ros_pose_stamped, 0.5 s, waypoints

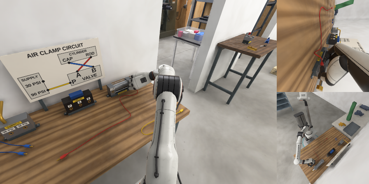R 735 -352 929, 79 2 -61, -2 100 1, 1, tips 24 50 155, 26 81 157, 9 64 92, -14 60 82, -30 59 74. Base. Camera 12 104 1559, 63 -45 -63, -58 -81 0
pose: {position: {x: 0.7348, y: -0.3517, z: 0.9295}, orientation: {x: -0.009, y: 0.897, z: 0.008, w: 0.443}}
gripper: {position: 0.0006}
thumb: {thumb_x: 0.0243, thumb_y: 0.0504, thumb_z: 0.1546}
index: {index_x: 0.0260, index_y: 0.0809, index_z: 0.1573}
middle: {middle_x: 0.0092, middle_y: 0.0636, middle_z: 0.0920}
ring: {ring_x: -0.0142, ring_y: 0.0596, ring_z: 0.0821}
little: {little_x: -0.0304, little_y: 0.0586, little_z: 0.0744}
base: {forward: 0.0000, left: 0.0000, turn_left: 0.000}

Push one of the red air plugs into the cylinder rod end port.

pose: {position: {x: 0.7405, y: -0.3511, z: 0.9301}, orientation: {x: -0.007, y: 0.896, z: 0.006, w: 0.444}}
gripper: {position: 0.0000}
thumb: {thumb_x: 0.0243, thumb_y: 0.0537, thumb_z: 0.1525}
index: {index_x: 0.0257, index_y: 0.0775, index_z: 0.1548}
middle: {middle_x: 0.0092, middle_y: 0.0636, middle_z: 0.0922}
ring: {ring_x: -0.0143, ring_y: 0.0595, ring_z: 0.0818}
little: {little_x: -0.0298, little_y: 0.0587, little_z: 0.0746}
base: {forward: -0.0003, left: 0.0000, turn_left: -0.001}
